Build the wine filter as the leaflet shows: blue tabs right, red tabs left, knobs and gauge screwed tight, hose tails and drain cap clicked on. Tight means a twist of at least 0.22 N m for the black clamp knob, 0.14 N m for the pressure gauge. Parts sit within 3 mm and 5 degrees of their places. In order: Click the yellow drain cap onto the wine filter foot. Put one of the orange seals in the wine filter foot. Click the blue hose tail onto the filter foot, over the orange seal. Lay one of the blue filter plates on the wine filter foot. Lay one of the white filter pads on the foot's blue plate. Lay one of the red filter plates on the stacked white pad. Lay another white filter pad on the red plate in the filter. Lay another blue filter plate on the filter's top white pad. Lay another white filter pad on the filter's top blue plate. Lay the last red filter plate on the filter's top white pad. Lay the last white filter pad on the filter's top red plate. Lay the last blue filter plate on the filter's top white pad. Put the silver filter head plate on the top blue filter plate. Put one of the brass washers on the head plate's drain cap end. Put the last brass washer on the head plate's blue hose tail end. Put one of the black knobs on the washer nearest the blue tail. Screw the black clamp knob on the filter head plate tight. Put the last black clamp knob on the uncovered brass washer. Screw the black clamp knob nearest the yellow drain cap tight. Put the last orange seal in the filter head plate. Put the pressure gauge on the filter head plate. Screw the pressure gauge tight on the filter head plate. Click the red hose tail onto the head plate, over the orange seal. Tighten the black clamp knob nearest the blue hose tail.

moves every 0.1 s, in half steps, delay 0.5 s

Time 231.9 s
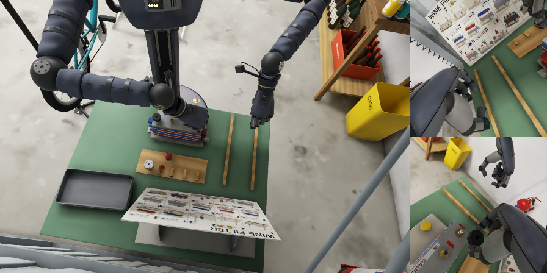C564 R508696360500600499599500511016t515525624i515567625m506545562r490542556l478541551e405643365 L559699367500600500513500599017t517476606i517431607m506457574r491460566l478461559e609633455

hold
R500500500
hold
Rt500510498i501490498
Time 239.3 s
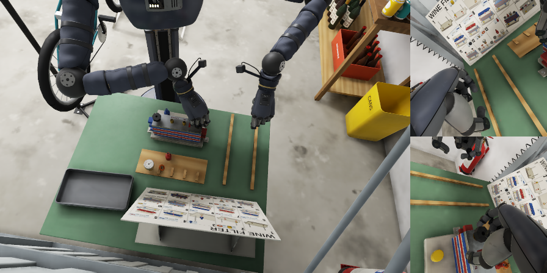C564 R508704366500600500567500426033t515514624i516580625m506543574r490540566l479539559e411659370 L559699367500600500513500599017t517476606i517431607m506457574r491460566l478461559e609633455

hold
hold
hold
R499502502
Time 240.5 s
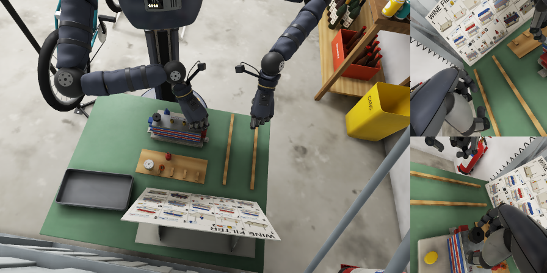C564 R508704365500600500567500426033t515514624i515581625m506543574r490540566l479539559e411659370 L559699366500600500513500599017t517476606i517431607m506457574r491460566l478461559e609633455

R534500547i503492501
R557500520i503497501
R557502486
R529502457i500504500
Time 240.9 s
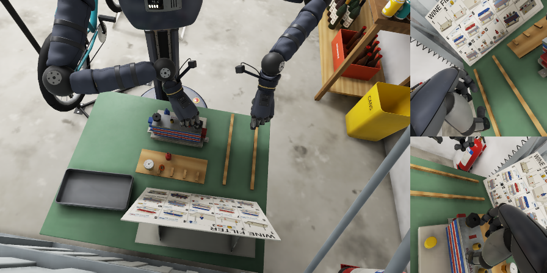C564 R499704369500600499567499425036t515514624i513586625m506543574r490540566l479539559e402658371 L559699366500600500513500599017t517476606i517431607m506457574r491460566l478461559e609633455

R497500445i499504500
R464498459i498506499
R443500480i498502499e445486500
R447502516i498497499
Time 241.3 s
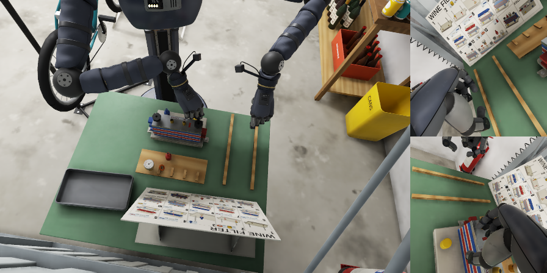C564 R508704374500600500567500426031t515514624i516576626m506543574r490540566l479539559e412661371 L560699367500600500513500599017t517476606i517431607m506457574r491460566l478461559e609633455

R467500545i499493500
R500500555i500492500
R532500549i502491500
R556502521i502496500
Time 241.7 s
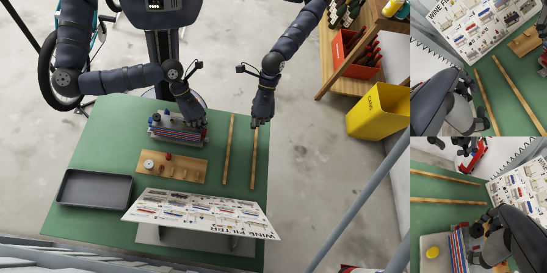C564 R503704366500600500567500426036t515514624i515587625m506543574r490540566l479539559e406658371 L560699366500600500513500599017t517476606i517431607m506457574r491460566l478461559e609633455

R555502484
R529500457i501503501
R497500445i500507501e489480491
R464502456i499509501
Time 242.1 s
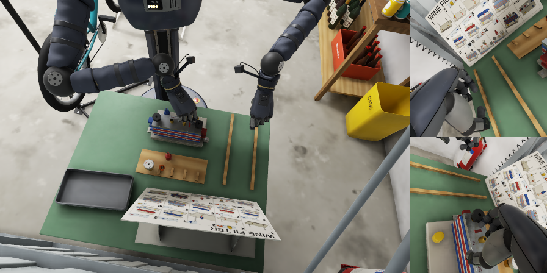C564 R501704374501600499566499425031t515513624i514576624m506543574r490540566l479539559e406661372 L559699366501600500513500599017t517476606i517431607m506457574r491460566l478461559e609633454

R440502475i498506501
R445502516i498498500
R465502547i498494500
R500502565i499491500
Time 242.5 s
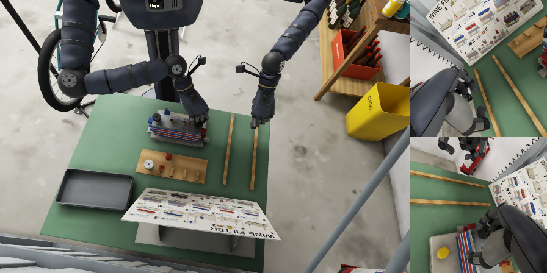C564 R509704369501600500568500427031t515514624i518576625m506543574r490540566l479539559e412659370 L560699367500600500513500599017t517476606i517431607m506457574r491460566l478461559e609633455

R532500567i502488500
R566500540i503488500e566508496
R589500507i503491500 L508502506
R548500449i501500500 L512504505500498503500
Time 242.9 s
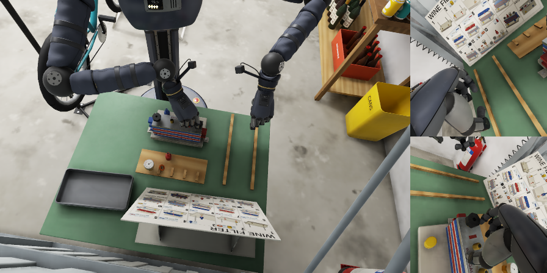C564 R499704369501600499567499425038t515514624i513590625m506543574r490540566l479539559e403659372 L559699366501600500513500599017t517476606i517431607m506457574r491460566l478461559e609633454

R502500433i500503500 L501502498
R479498448i500504500 L490496494
hold
R497498500 L499498502
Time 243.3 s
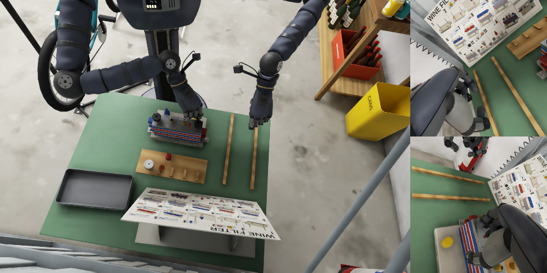C564 R506704375501600500566499425032t515513624i515577625m506543574r490540566l479539559e410662372 L558699366501600500514500599017t517476606i517431607m506457574r491460566l478461559e609633454

Ri500501500
hold
hold
hold
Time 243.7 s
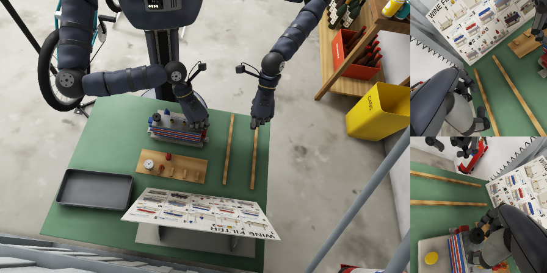C564 R508705365500600500567500426033t515514624i515579625m506543574r490540566l479539559e411659370 L559699366500600500513500599017t517476606i517431607m506457574r491460566l478461559e609633455

R497502500
R500502500
hold
hold
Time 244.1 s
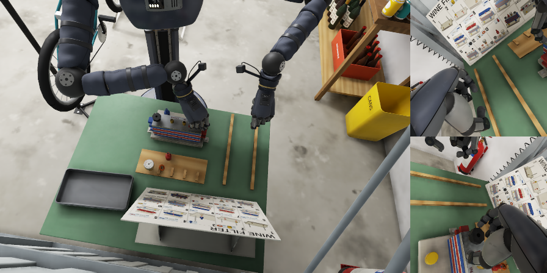C564 R509704365500600500567500426033t515514624i515580625m506543574r490540566l479539559e411659370 L560699366500600500513500599017t517476606i517431607m506457574r491460566l478461559e609633455

hold
R498498499500486500500t500502500i500498500
R501498498500466500500t501510499i501491499m500500499r500500499l500500499
R501500498500440500500t500503500i500498500m500500501r500500501l500499500e470464485
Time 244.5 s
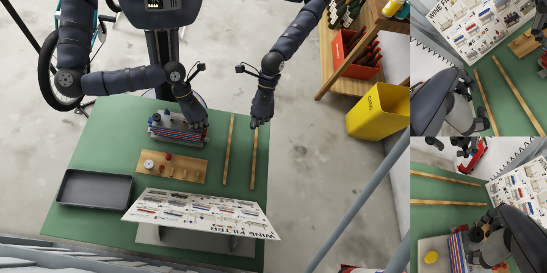C564 R508705365500600500567500426033t515514624i515580625m506543574r490540566l479539559e411659371 L559699367500600500513500599017t517476606i517431607m506457574r491460566l478461559e609633455

R500502500500420500500t501510499i501490499m500500499r500500499l500500499
R500502500500416500500t500497501i500501501m500500501r500500501l500500501e483436477
R501500498500420500500
R501498496501424498500i499503501
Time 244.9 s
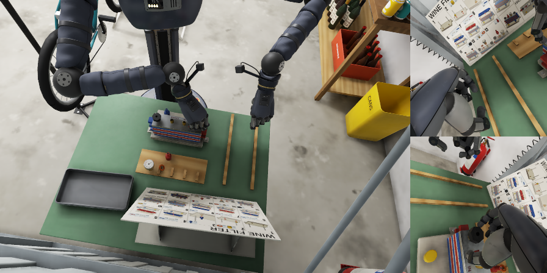C564 R508705365500600500575500434028t515517624i515577625m506543574r490540565l479539559e409658370 L559699366500600500513500599017t517476606i517431607m506457574r491460566l478461559e609633455

R503498497501424498500t500498500
R503500497501426498500
R503500500501422498500i500500499
R503500500500414500500
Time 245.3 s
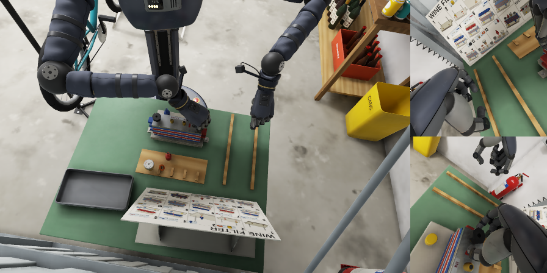C564 R509705364499600499599501487026t515519625i515576626m506543574r490540566l478539560e406646366 L559699366500600500513500599017t517476606i517431607m506457574r491460566l478461559e609633455

R503498500500420500500
R503500500500440500500
R500500500500466500500t500505500i500496500
R500500500500486500500
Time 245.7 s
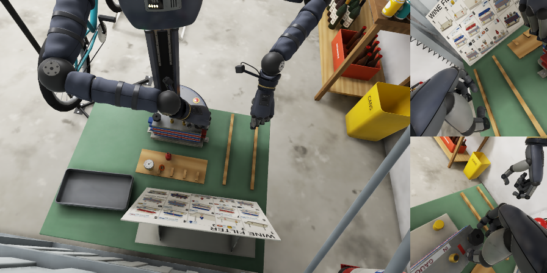C564 R509705364500600500591500541028t515517625i515577626m506543575r490540566l478539560e411645365 L559699366500600500513500599017t517476606i517431607m506457574r491460566l478461559e609633455

Rt500505500i500496500
R498500499t500505500i500496500
Rt500504500i500496500
Rt500505500i500496500
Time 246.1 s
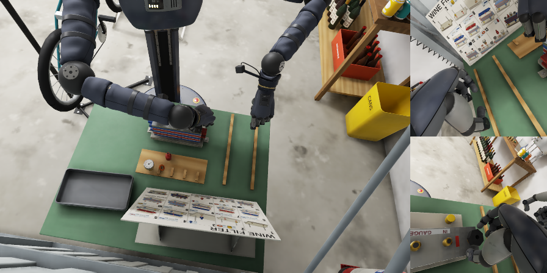C564 R510705364501600500564500577027t515518625i515576625m506543575r490540566l478539560e422647365 L559699366500600500513500599017t517476606i517431607m506457574r491460566l478461559e609633455

Rt500505500i500496500
Rt500501499i500499500
Rt500509497i501492498m500500498r500500499l501500499
Rt501517495i502483496m500500497r500500497l501500497
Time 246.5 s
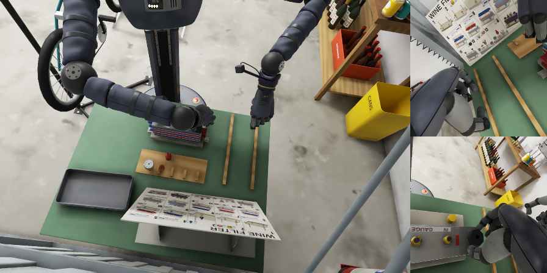C564 R509705364501600500563500578018t515524625i515571625m507543575r490540566l478539560e422647365 L559699366500600500513500599017t517476606i517431607m506457574r491460566l478461559e609633455

Rt502523493i503478493m500500497
Rm500500497r500500497l501500497
R500500500500508500500i503479493m500500497r500500497l501500497
R500500500500522500500m500500497r500500497
R500500500500544500500m500500497r500500497l500500498e460492497
R500500500500570500500
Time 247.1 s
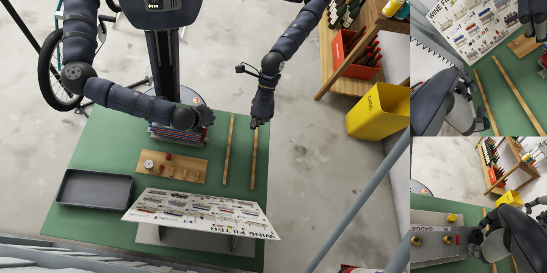C564 R509705363500600500563500577014t516527624i515568625m507543572r490540564l479539557e422647365 L559699366500600500513500599017t517476606i517431607m506457574r491460566l478461559e609633455

R500500500500584500500t505523493m500500497r500501497l500500498
R500500497500586500500e448498503
R500500497500580500500t509523493m500500497l500501498e461526512
R500500497498572499500m500501498r499501498e471536515
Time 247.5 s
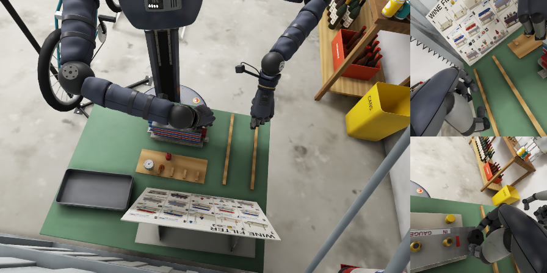C564 R509705364500600500575500566013t513527624i515567625m507543568r490540560l479539554e418646365 L559699366500600500513500599017t517476606i517431607m506457574r491460566l478461559e609633455

R500500497498566499500
R500500497500562500500
R498500496500556500500t511523493m500501499r500502499l500501499
R498500496500548500500
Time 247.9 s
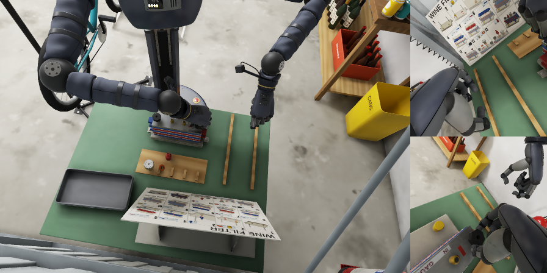C564 R509705364500600500599500512013t510527624i515567625m507544565r491541558l479540552e408647366 L559699367500600500513500599017t517476606i517431607m506457574r491460566l478461559e609633455

R498500496500538500500t513523493l500501500
R498500496500522500500
R498500496499510502500
R498500496499506502500
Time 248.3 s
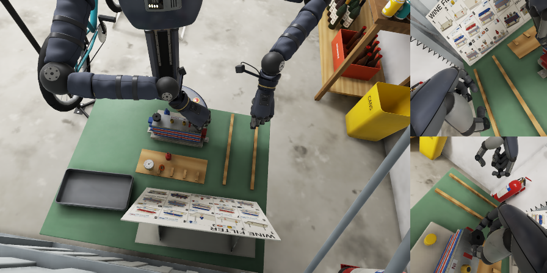C564 R510705364500600500595500469014t509527624i516567625m507545563r490542556l478541551e406653368 L559699367500600500513500599017t517476606i517431607m506457574r491460566l478461559e609633455

Rt513523492i502481494
hold
Rt514524492
R498500499500504500500
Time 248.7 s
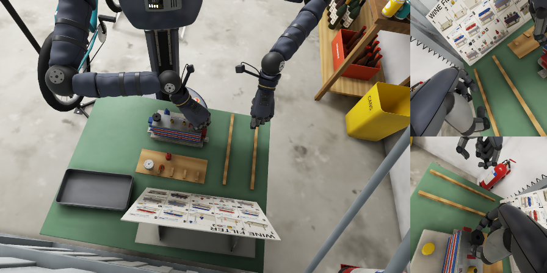C564 R510705364500600500588500453014t510527624i516567625m507545563r490543556l478542551e407656369 L559699367500600500513500599017t517476606i517431607m506457574r491460566l478461559e609633455

R498500499500510500500
R498500499500520500500
R498500499500532500500
R498500499500542500500
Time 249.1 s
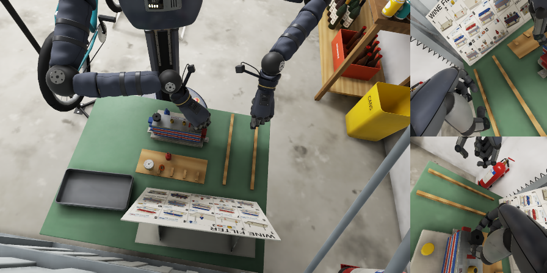C564 R510705364500600500588500452014t512527624i516567625m507545563r490543556l478542551e407656369 L559699367500600500513500599017t517476606i517431607m506457574r491460566l478461559e609633455

R498500499502548501500t514524492
R500500500502548501500e535516506
R500500500499540502500
R500500500499530502500
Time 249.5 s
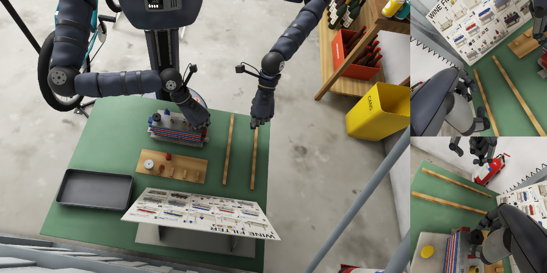C564 R510705364501600500581499441014t512527624i516567625m507545563r490543556l478542551e409658370 L559699367500600500513500599017t517476606i517431607m506457574r491460566l478461559e609633455

R500500500500518500500
R500500500500508500500
hold
hold
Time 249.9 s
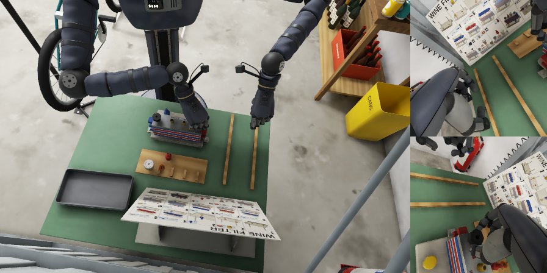C564 R510705364500600500558500419014t512527624i516567625m507545563r490543556l478542551e414662372 L559699366500600500513500599017t517476606i517431607m506457574r491460566l478461559e609633455

hold
hold
R500498500
hold
hold
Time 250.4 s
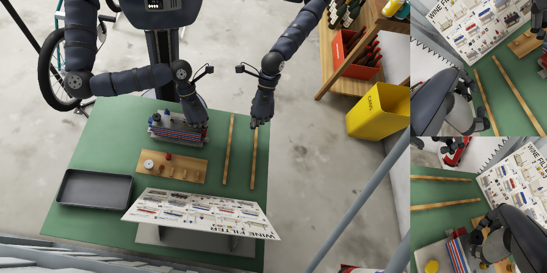C564 R510705364500600500552500415014t512527624i516567625m507545563r490543556l478542551e416663372 L559699366500600500513500599017t517476606i517431607m506457574r491460566l478461559e609633455

R502498501500510500500
R502498501500518500500
R500498500500530500500
R500498500500542500500
R502500501500548500500
R502498501499548502500e546512513
R500498500499542502500
R500500500500534500500
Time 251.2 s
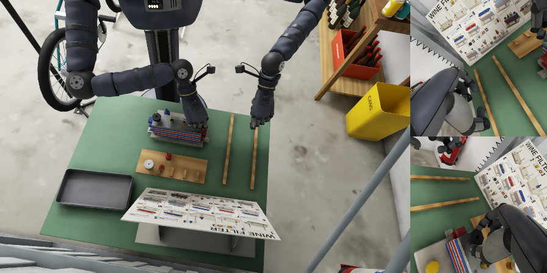C564 R510705364500600500546500411014t512527624i516567625m507545563r490543556l478542551e419664373 L559699366500600500513500599017t517476606i517431607m506457574r491460566l478461559e609633455

R500498500500522500500
R500498500500512500500
hold
hold
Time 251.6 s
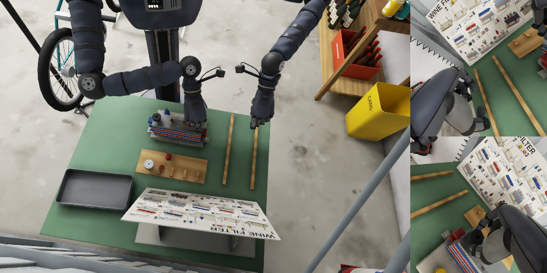C564 R510705364500600500515500401014t512527624i516567625m507545563r490543556l478542551e427667376 L559699366500600500513500599017t517476606i517431607m506457574r491460566l478461559e609633455

hold
hold
hold
hold
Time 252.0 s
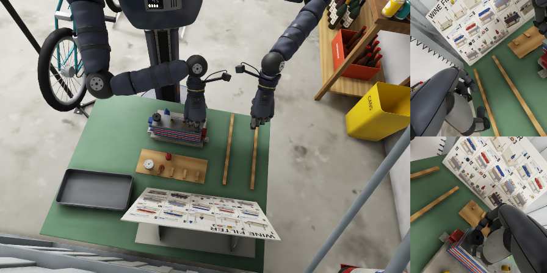C564 R510705364500600500503500400014t510527624i516567625m507545563r490543556l478542551e430668377 L559699366500600500513500599017t517476606i517431607m506457574r491460566l478461559e609633455

hold
Rt509512498i500490498
Rt499500500i500499500
R497498500t500499500i500502500
Rt501498500i500503500
R499498502t502497500i500504500
Rt503491500i500507500m500499503r500499502l500499501
Rt503492500i499507500m500499506r500496504l501497503
Rt504495500i499503500r500499505l501498505
Rt503499500m500500506r500499503l500499503
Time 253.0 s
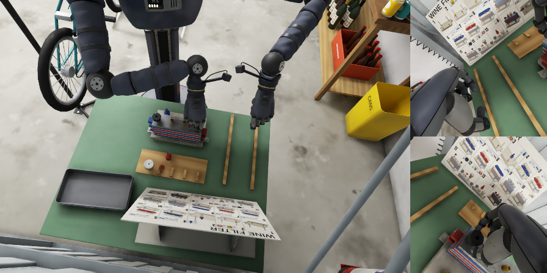C564 R510705364500600500502500400017t509525624i516569625m507545563r490543556l478542551e430668377 L559699366500600500513500599017t517476606i517431607m506457574r491460566l478461559e609633455

Rm500500505r500500502l500500502
Rm499499505r500500502l500500502
Rr500500502
Rr500500502l501500502
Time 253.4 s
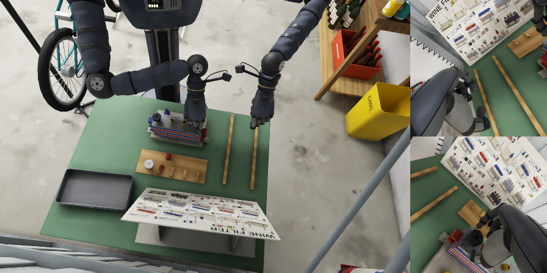C564 R510705364500600500502500400029t513516624i516577625m507544568r490541560l479539554e430668377 L559699366500600500513500599017t517476606i517431607m506457574r491460566l478461559e609633455

Rr500500502l501500502
Rr500500502
Rt501503500i500498500r500499502l500500501
Rt501510499i500491499m500500498r500499500l500500499
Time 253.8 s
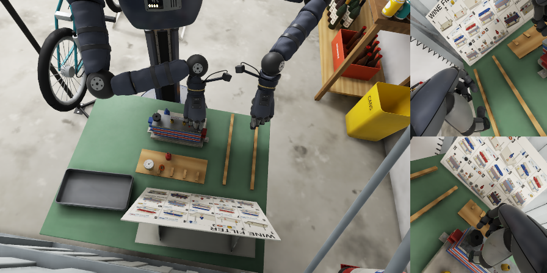C564 R510705364500600500502500400028t514516624i515576625m506543574r490541563l478539557e430668377 L559699366500600500513500599017t517476606i517431607m506457574r491460566l478461559e609633455

Rt501504500i500497500m500501500r500500501l500500501
Rt500499500i499502500
R498494499t500496501
R496486499m500500501
R485476495500498500500
R468468491500494500500
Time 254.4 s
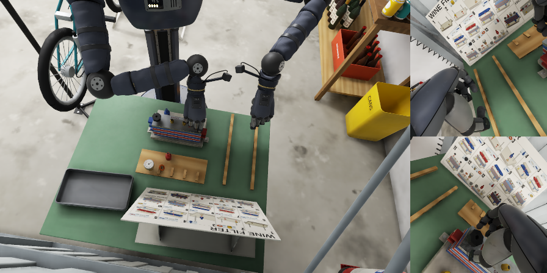C564 R510705364500600500502500400020t515522624i516571625m506543573r490540565l479539558e430668377 L559699366500600500513500599017t517476606i517431607m506457574r491460566l478461559e609633455

R445470482500490500500e440480481
R421482475500486500500e411480482
R407492471500482500500e389482492
R401498468500482500500e378482504
